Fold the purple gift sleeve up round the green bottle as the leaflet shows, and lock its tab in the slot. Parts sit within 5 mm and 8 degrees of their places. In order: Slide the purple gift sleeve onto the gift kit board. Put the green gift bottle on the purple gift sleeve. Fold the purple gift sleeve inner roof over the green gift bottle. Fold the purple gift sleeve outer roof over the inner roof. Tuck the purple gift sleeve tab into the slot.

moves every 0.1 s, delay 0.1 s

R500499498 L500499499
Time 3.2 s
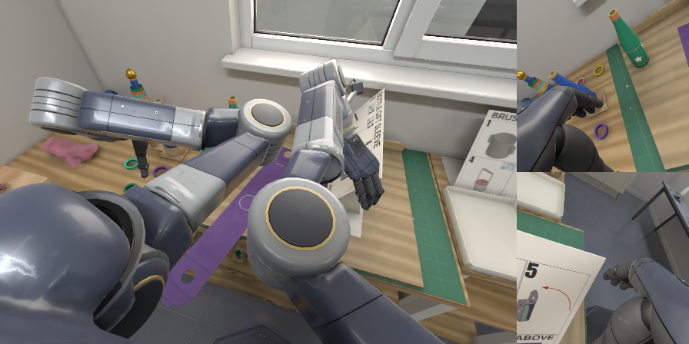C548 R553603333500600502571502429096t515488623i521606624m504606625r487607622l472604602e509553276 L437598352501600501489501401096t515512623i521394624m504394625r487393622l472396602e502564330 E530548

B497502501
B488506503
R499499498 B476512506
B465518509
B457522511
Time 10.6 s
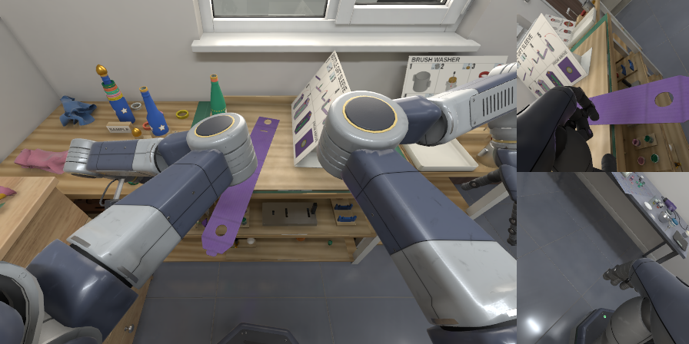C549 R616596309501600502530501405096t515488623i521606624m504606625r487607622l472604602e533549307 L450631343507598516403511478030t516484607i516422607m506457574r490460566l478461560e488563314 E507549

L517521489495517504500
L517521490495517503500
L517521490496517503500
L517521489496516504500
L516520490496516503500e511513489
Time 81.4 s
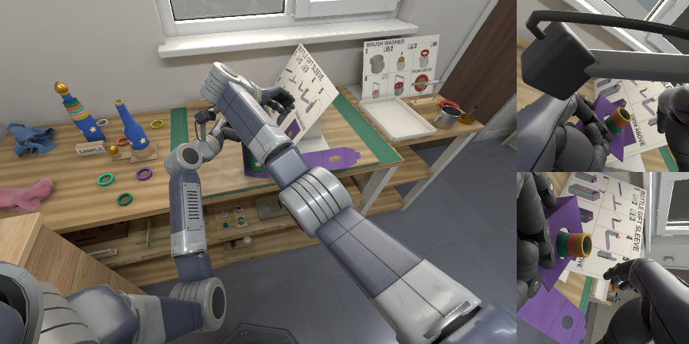C549 R519600384567573488519500598096t515488623i521606624m504607625r488606622l472604602e524579302 L495607385589531534537497407022t522456580i517452625m504387625r488394622l471412609e471627274 E507549

hold
Rl500501500
R502500498500500501500t500506502i500489502m500493500r500493500l500496502
R504501496502501503500t500512502i500484502m500488500r500488500l500492504
R508503493504502506500t500511501i500486501m500488500r500488500l500490505 L502499499
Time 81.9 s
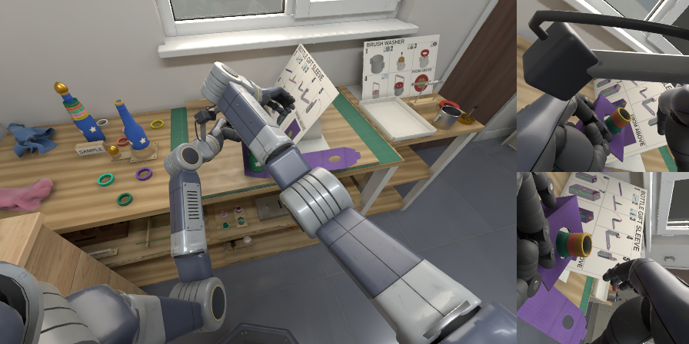C549 R520600383565575488519499598090t515493625i521596626m504600625r488600622l473598606e526581302 L495607385589531534537497407022t522456580i517452625m504387625r488394622l471412609e471627274 E507549

R512506490507504509500t500511500i500490500m500488500r500488500l500488503 L504499498
R515508488509506512500t500509500i500492500m500488500r500488500l500495502 L504499498
R517508486510506513500t500510500i500497500m500495500r500495500l500495501 L503500499
R517508485510506514500t500503500i500497500m500495500r500496500l500498500 L502500499
R517509485510506514500t500502500r500498500
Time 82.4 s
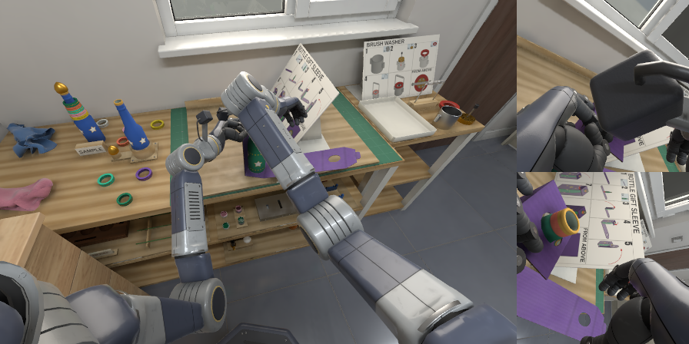C549 R526605377546589497530488595062t515508625i521585626m504586625r488586622l473586610e535598297 L496607385589531534537497407022t522456580i517452625m504387625r488394622l471412609e471627274 E507549

R517509486510507514500t500498500i500501500m500499500
R517509486510507514500t500504500i500499500m500499500
R517509486510506514500t500503500
R516510486510506513500m500498500
R516510486510506513500t499500500m500499500
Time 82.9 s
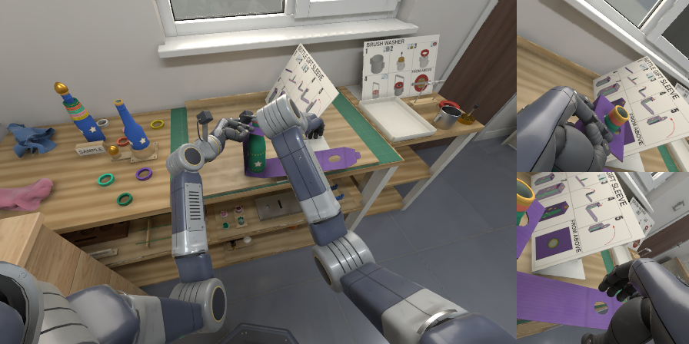C549 R534611370521597512545480587058t516510625i521583626m504584626r488584622l473586609e543613287 L496607385589531534537497407022t522456580i517452625m504387625r488394622l471412609e471627274 E507549

R517510485510506514500t500502500m500499500
R517510485510506514500t500500499m499500500
R516510485510506514500
R516511486510506514500t500499500
R517511486510507514500
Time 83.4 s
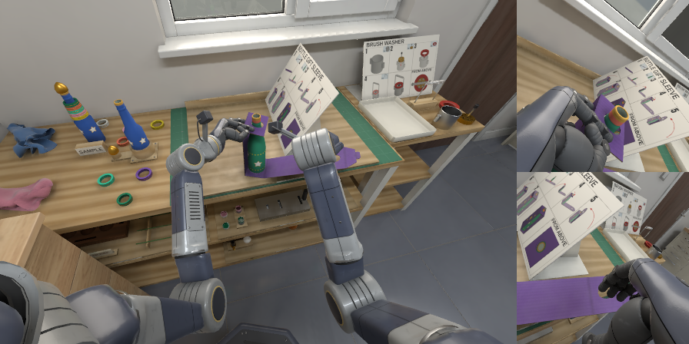C549 R543616364497595530560478576058t515510624i521583626m503583626r488584622l473586609e548625272 L496607385589531534537497407022t522456580i517452625m504387625r488394622l471412609e471627274 E507549

R516511485510506514500m501500500
R515511485510506514500
R516511486510506514500
R516512486510506514500
R515514487510506514500
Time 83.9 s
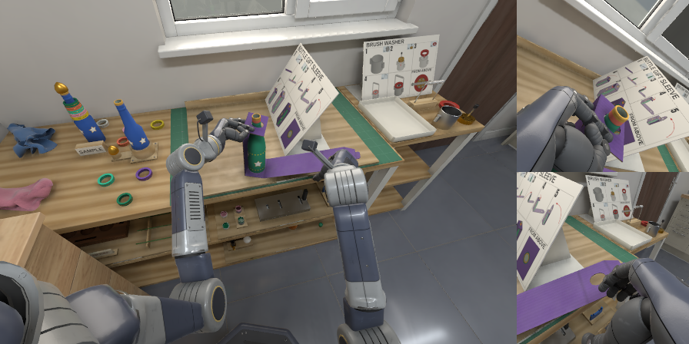C549 R551623357477584549574482564058t515510625i521583626m504583626r488584622l473586609e552633252 L496607385589531534537497407022t522456580i517452625m504387625r488394622l471412609e471627274 E507549

R515515490511507514500
R515517493511507514500
R516520495510506514500 L500499499
R515521496510506514500
R515521496510506514500
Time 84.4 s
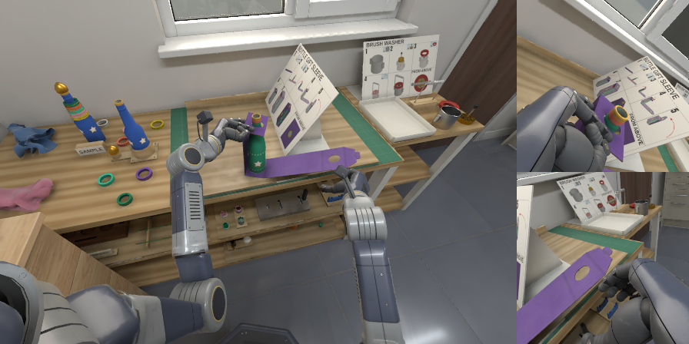C549 R558632354464564568585492552058t515510625i521583626m504583626r488584622l473586609e554635233 L496607385589531534537497407022t522456580i517452625m504387625r488394622l471412609e471627274 E507549

R515521496510506514500
R515521497511507514500
R514520499510506513500
R512518502508505511500
R510514508506504508500
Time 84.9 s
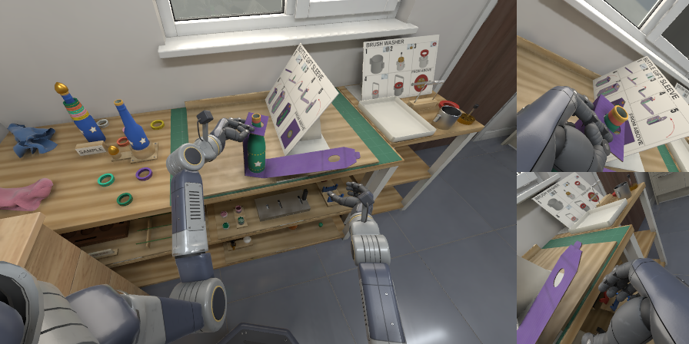C549 R566642354459540582591506542058t515510625i521583626m504583626r488584622l473586609e553634224 L496607385589531534537497407022t522456580i517452625m504387625r488394622l471412609e471627274 E507549

R508510517504502504500
R506505524502501502500
R506502529
R506501531
R505500531
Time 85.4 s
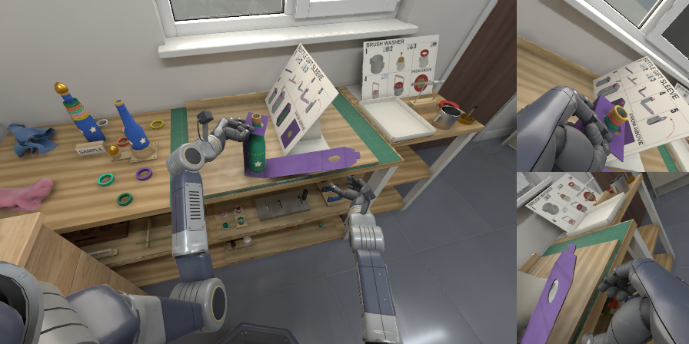C549 R570646368459535584591509541058t515510625i521583626m504583626r488584622l473586609e553635237 L496607385589531534537497407022t522456580i517452625m504387625r488394622l471412609e471627274 E507549

R505499527
R504498519
R502498511
R500499504
hold
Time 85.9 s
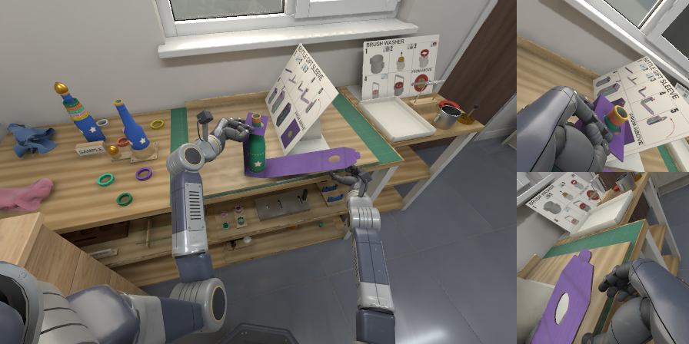C549 R572646378459535584591508540058t515510625i521583626m504583626r488584622l473586609e554634247 L496607385589531534537497407022t522456580i517452625m504387625r488394622l471412609e471627274 E507549

hold
R500499499
hold
R499498500
R498495500
R496488500
R492479501499500502500
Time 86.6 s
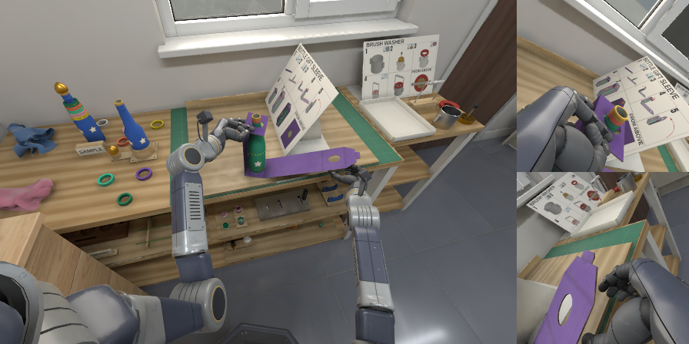C549 R571643378459535584591509540058t515510625i521583626m504583626r488584622l473586609e554634248 L496607385589531534537497407022t522456580i517452625m504387625r488394622l471412609e471627274 E507549

R488469502499501504500
R484462502498502505500
R480459502497502507500
R476459503497501508500
R472460504497501508500
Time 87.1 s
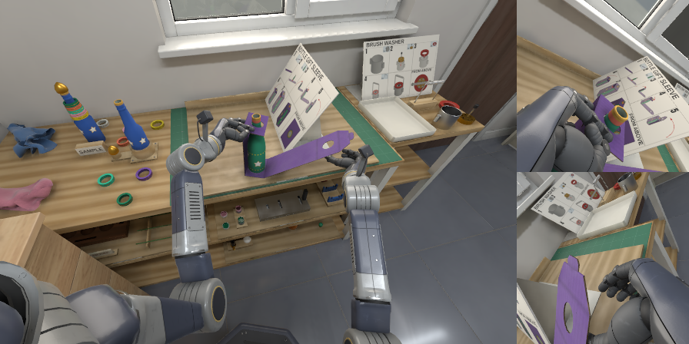C549 R562623380458534584591521537058t515510625i521583626m504583626r488584622l473586609e552632255 L496607385589531534537497407022t522456580i517452625m504387625r488394622l471412609e471627274 E507549

R469463504497501508500
R466466505498501508500
R462470505498501507500
R460473506498501505500
R459476506499501504500
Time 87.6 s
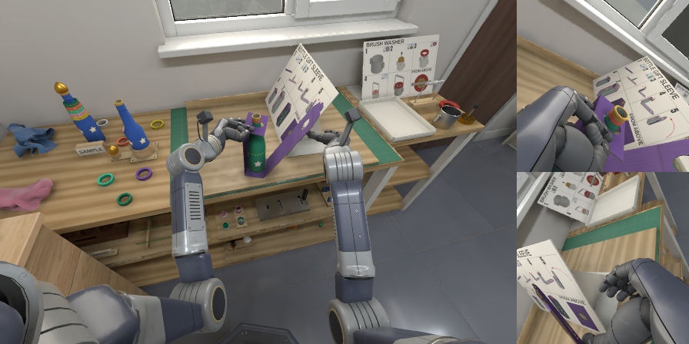C549 R542606383455532584588534534058t515510625i521583626m504583626r488584622l473586609e546627268 L496607385589531534537497407022t522456580i517452625m504387625r488394622l471412609e471627274 E507549

R459480506500500504500
R461484506501500503500
R465488505501500503500e490490513
R471492504
R476495503501499503500
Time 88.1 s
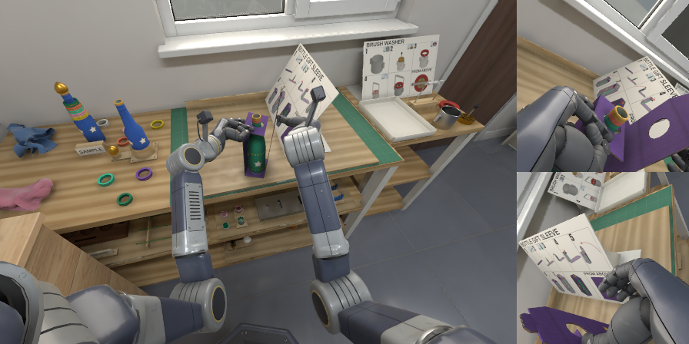C549 R522598387454529584586539533058t515510625i521583626m504583626r488584622l473586609e539622276 L496607385589531534537497407022t522456580i517452625m504387625r488394622l471412609e471627274 E507549

R479499502501499505500
R481501502501500506500
R484504501501500507500
R486506501502500509500
R488508501502500510500 Lm500501500
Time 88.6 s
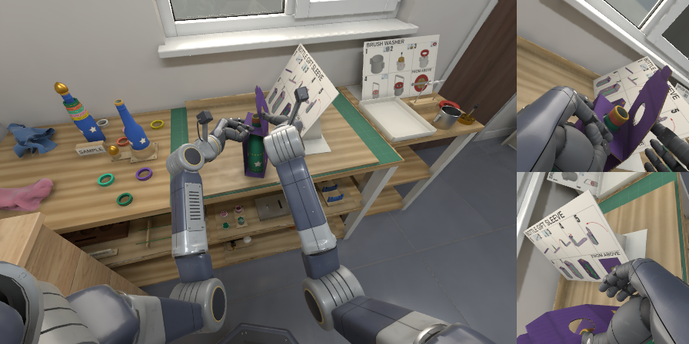C549 R512599388451521584580549535057t516511625i521583626m504583626r488584622l473586609e536621276 L496607385589531534537497407023t522456580i517451625m504386624r488394622l471412609e471628274 E507549

R488509500501500509500 Lm500502500
R490509500501500506500 Lm500504501
R491507500t498498500 L501499499499500499500m501505501
R492505500499500496500 L501498500497499498500m501505502
R493504500498500492500t497498499 L502496500495498498500m501505502
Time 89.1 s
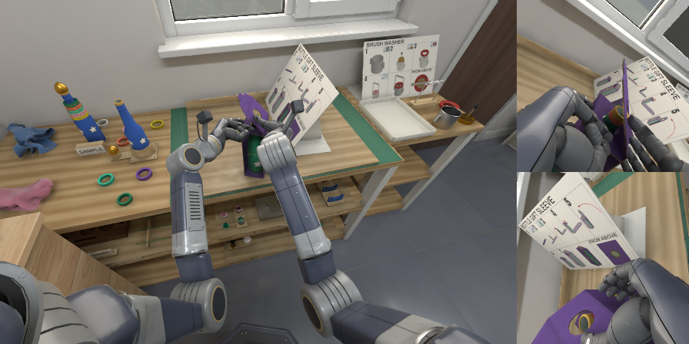C549 R506603389449517585576554535058t516510625i521583626m504583626r488584622l473586609e535621274 L496607385589531534538494408021t522456580i517451625m504388624r488394622l471412609e472627274 E507549

R496502500499500492500 L501495500494498498500m500503502
R498501499499500494500t498499499 L501496500495499498500m500501501
Lm499498500
R500499499500500499500 Lm499496498
Lm499495497
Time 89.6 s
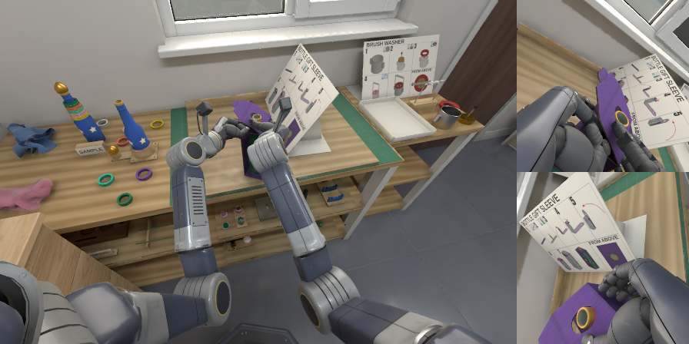C549 R505604389451522584581548534059t515509624i521583626m504583626r488584622l473586609e534620275 L496606386589531534539487409022t522456580i517451625m504387625r488394622l471412609e473626276 E507549

Lm500498498
Rt498500501 Lm500501500
Rt498501501 Li502492502
hold
Li502492502
Rt499502500 Li501490502
Li501492502
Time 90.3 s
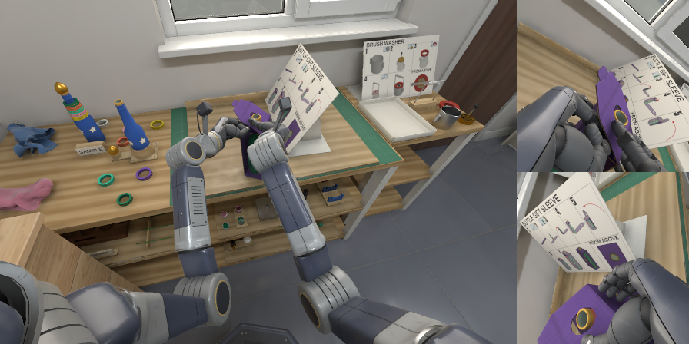C549 R505604389451522584581548534059t515509625i521583626m504583626r488584622l473586609e534620275 L496606386589531534539487409025t522456580i519446626m503387624r488394622l471412609e473626276 E507549

Li501492502
Li501492502
Li501492501
Rt499502500 Li501492501
Li501492501
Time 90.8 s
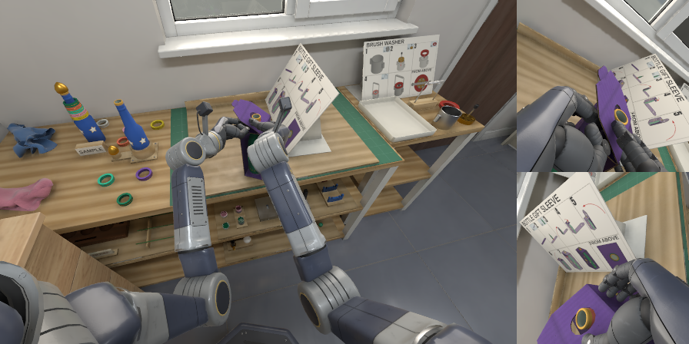C549 R505604389451522584581548534058t515510625i521583626m504583626r488584622l473586609e534620275 L496606386589531534539487409029t522456580i521438628m503387624r488394622l471412609e473626276 E507549

Rt499502499 Li501492501
Li501492501
Li500492501
Li499492500
Li499492500
